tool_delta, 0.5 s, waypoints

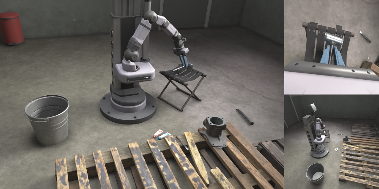R 398 884 1954, 38 92 9, 64 -19 -74, 18. Camera 1221, 2 52 85, 100 -4 0

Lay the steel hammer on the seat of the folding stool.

R488496535500501499482
